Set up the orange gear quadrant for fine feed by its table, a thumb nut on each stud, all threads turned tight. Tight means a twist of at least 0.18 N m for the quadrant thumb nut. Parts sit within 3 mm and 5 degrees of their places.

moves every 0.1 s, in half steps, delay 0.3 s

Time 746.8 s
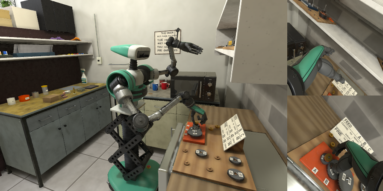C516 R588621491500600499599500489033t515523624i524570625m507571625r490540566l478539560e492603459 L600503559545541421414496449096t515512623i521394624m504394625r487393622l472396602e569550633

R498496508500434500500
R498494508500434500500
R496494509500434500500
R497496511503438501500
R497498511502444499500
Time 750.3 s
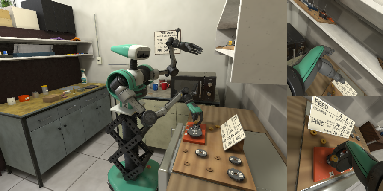C516 R588622497500600500558500418020t516530624i524563625m506565625r490543556l478542551e504605476 L600503559545542421414496449096t515512623i521394624m504394625r487393622l472396602e569550633

R496498498498526501500
hold
hold
hold
Rt502530488i497488496m500483493
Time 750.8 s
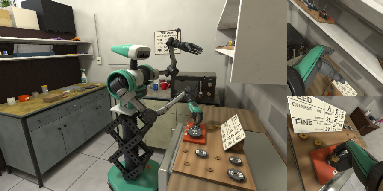C516 R588622497499600500528500404019t514530624i525561624m505566625r490543556l478542551e506610499 L601503559545542421414496449096t515512623i521394624m504394625r487393622l472396602e569550633

Rt501511497i499496499m500494498
Rt500499500i500501500m500501500
Rt500499500i500501500
R496498498t500499500i500501500m500502500
Rt500499500i500502500m500502500
Rt499496500i499504500m500504500r500499501l500499501
Rt500496500i499505500m501502500r500499502
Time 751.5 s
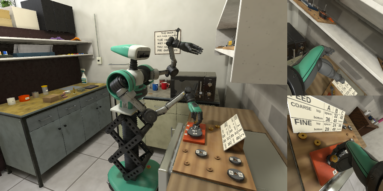C516 R588622496499600499528500404023t515527624i525564625m505567626r490543556l478542551e506609499 L600503559545542421414496449096t515512623i521394624m504394625r487393622l472396602e569550633

Ri499504500r500498506l500499504
Rt501500500i499502500r500499504l501497505
Rm501500500r500499503l501498506
Rt500501500r500498503
Rr500498503l500501503
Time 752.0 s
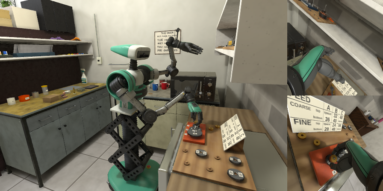C516 R588622496499600499528500404032t515523624i524569625m505570626r490542558l478541552e506609498 L600503559545542421414496449096t515512623i521394624m504394625r487393622l472396602e569550633

Rr500499503l500500502
hold
R500500500500492500500
R502498499502458499500r500501501e480508447
R499500498502420499500r500501501e462512409
